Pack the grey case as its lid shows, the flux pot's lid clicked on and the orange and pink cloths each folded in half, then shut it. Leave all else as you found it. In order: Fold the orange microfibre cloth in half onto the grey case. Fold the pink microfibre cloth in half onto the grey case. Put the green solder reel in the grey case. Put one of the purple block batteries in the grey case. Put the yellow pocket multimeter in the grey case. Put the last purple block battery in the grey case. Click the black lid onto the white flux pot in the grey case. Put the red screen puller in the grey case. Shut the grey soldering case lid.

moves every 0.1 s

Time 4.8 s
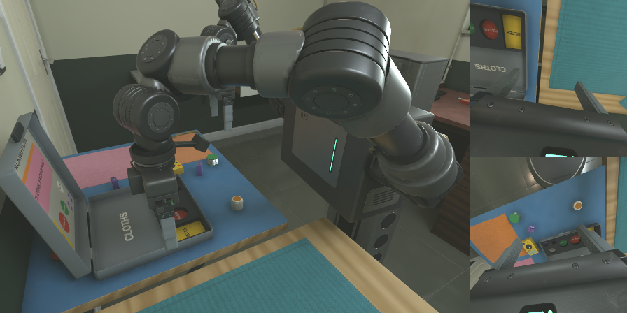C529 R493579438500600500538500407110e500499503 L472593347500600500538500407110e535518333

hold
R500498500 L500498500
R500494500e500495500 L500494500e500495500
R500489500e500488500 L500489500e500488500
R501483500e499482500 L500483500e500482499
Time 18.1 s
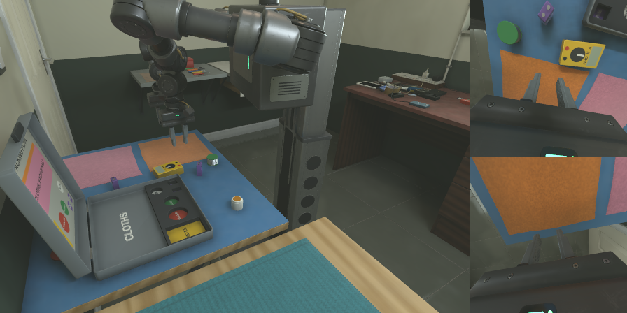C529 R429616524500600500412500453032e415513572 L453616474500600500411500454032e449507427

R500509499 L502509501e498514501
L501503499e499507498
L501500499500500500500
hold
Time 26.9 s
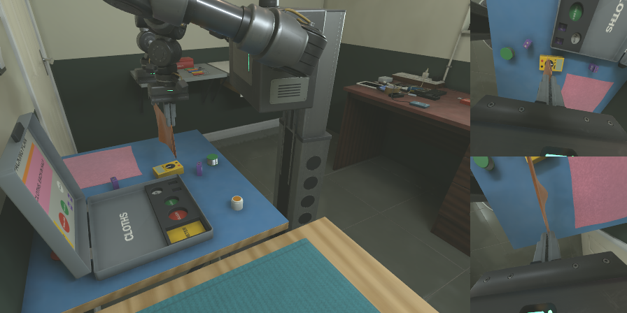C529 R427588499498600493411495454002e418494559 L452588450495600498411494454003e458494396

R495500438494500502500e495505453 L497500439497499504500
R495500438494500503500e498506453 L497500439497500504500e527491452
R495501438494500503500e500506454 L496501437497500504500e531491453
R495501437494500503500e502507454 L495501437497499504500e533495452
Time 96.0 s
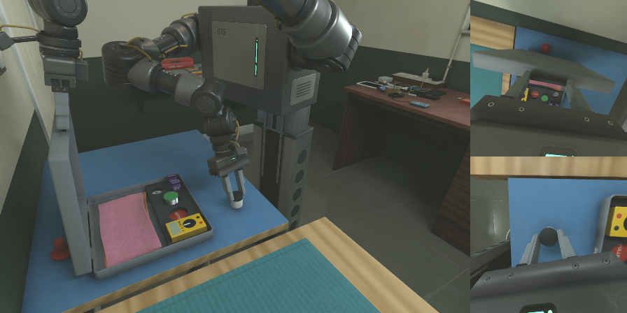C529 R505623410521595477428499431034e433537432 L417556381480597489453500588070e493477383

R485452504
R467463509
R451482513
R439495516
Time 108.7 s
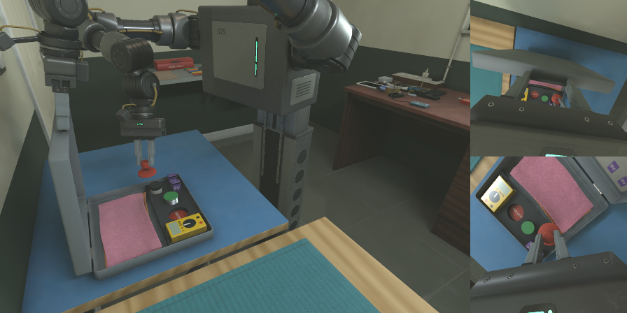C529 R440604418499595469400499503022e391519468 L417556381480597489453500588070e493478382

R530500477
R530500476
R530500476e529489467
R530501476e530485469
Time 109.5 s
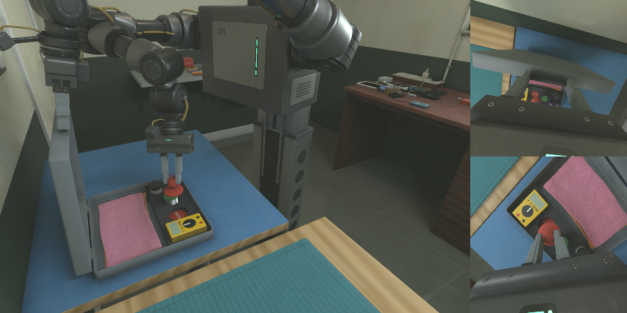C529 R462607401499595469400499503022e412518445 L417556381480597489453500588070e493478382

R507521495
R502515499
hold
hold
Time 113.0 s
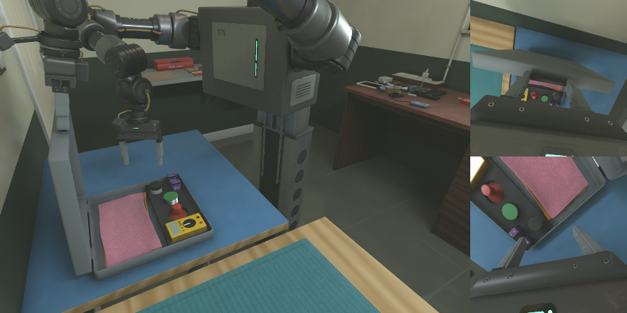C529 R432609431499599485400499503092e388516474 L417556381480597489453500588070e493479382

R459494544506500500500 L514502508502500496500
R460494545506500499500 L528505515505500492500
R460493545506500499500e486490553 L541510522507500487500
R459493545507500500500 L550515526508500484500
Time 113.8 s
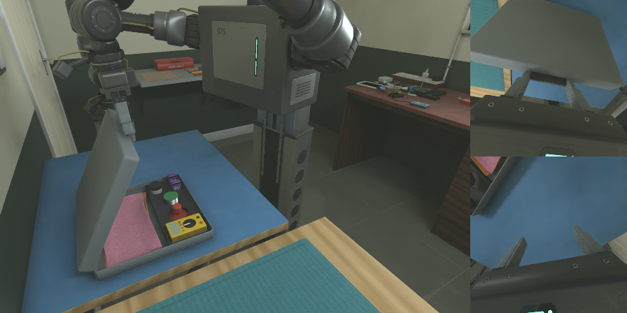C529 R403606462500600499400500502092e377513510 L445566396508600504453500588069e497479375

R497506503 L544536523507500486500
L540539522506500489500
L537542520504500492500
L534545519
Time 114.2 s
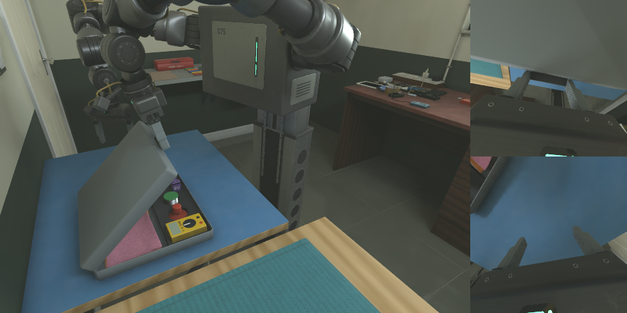C529 R403608462500600500400500502092e377514511 L460580404521597512453499588070e497490367

L530547517
L526549515499500501500
L523551513497500506500e495532491
L519552511495500510500
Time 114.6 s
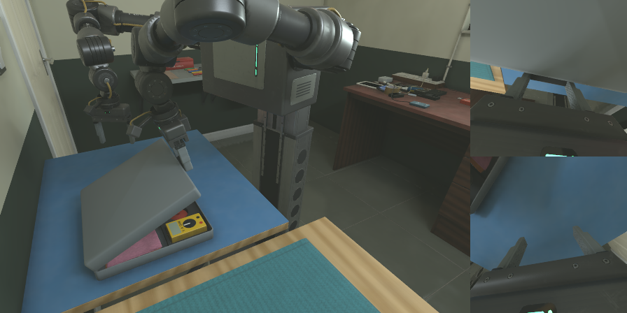C529 R403608462500600500400500502092e377514511 L470596409520597511453500588070e495502363

L515553509494500512500
L511550507493500512500
L507546505494500512500
L504536504495500510500
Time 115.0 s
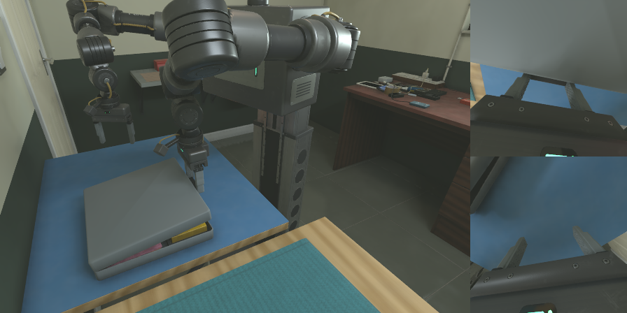C529 R403608462500600500400500503092e377514511 L476618412500600500453500588070e491517363

L502525503496500507500
L501514502498500503500
hold
L501501502500500499500
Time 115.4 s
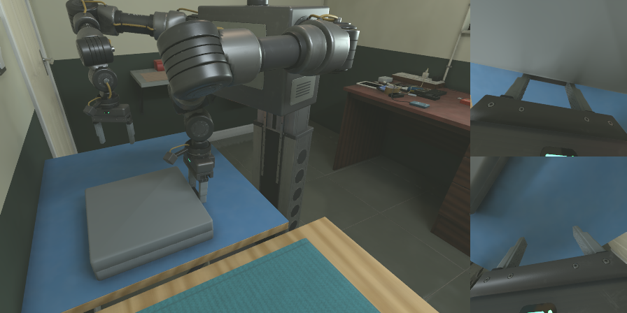C529 R403608462500600500400500503092e377514511 L476625413492600496453500588070e489523365

hold
hold
L501500502500500499522
hold
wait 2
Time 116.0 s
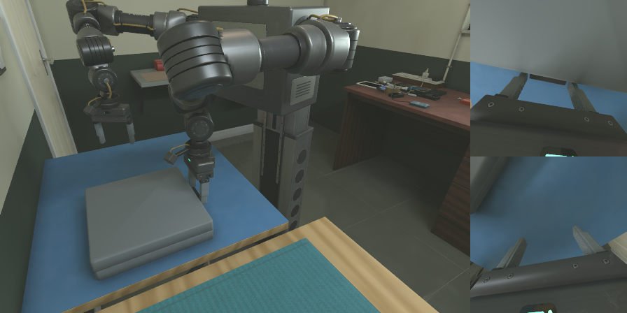C529 R403608462500600500400500503092e377514511 L476626413492600496453500588087e489524365

hold
hold
L500498499
L500492499
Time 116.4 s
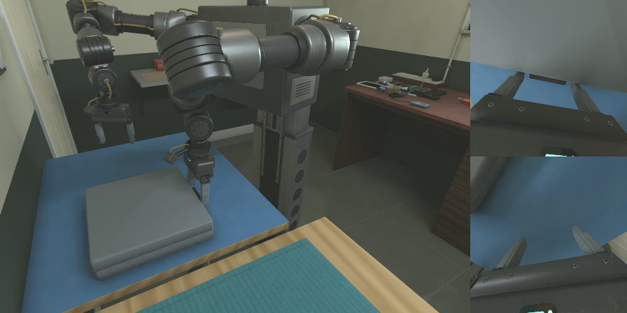C529 R403608462500600500400500503092e377514511 L476625413493600496453500588092e489523365

L500483499
L500470495501500499500e508469494
L500461489502500496500
L501460478504500493500
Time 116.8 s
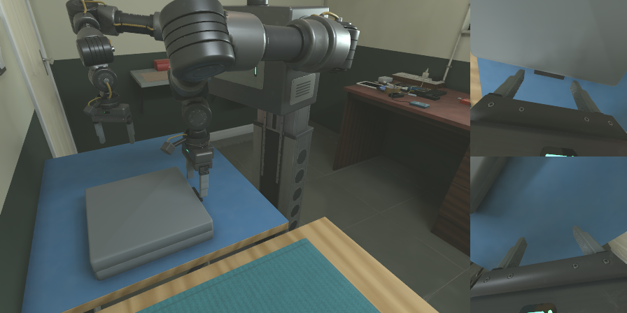C529 R403608462500600500400500503092e377514511 L476616411494600497453500588092e491514363

L502463470505500489500
L502466465506500488500
L501468465507500488500
R500500500 L501474472506500490500
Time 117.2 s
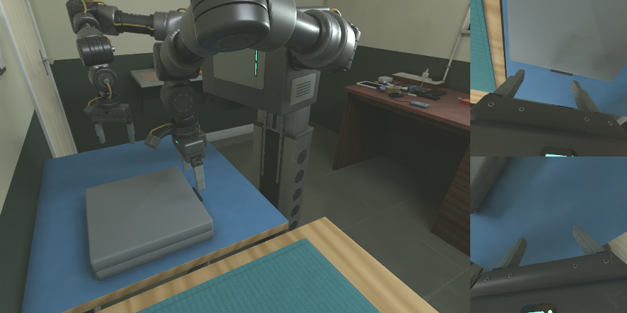C529 R403608462500600500400500502092e377514511 L477602399509600505453500588092e504503354

L501482481504500492500
L501491490
L500496496
hold
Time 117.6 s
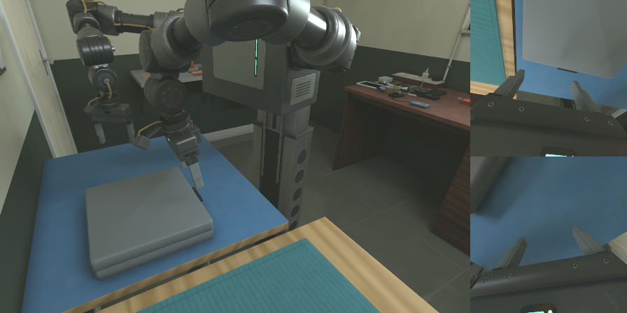C529 R403608462500600500400500503092e377514511 L477597394515598509453500588092e508500352

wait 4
R500500499
hold
hold
hold
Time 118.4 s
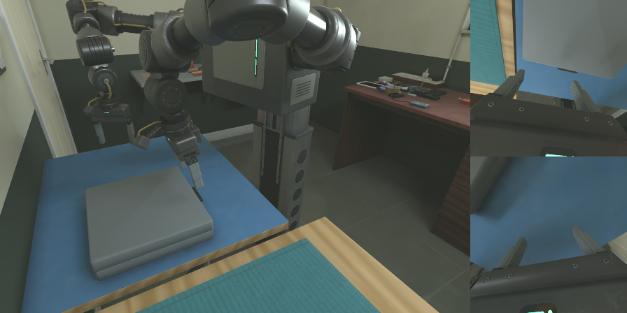C529 R403608462500600500400500503092e377514511 L477597394515598508453500588092e508499353

hold
hold
hold
hold
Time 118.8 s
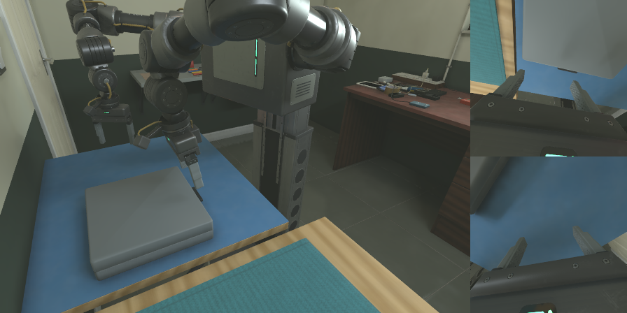C529 R403608462500600500400500503092e377514511 L477597394515598508453500588092e508500353

hold
hold
hold
hold
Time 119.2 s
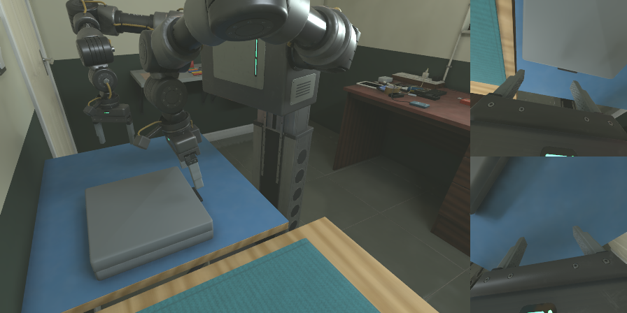C529 R403608462500600500400500503092e377514511 L477597394515598508453500588092e508500353

done
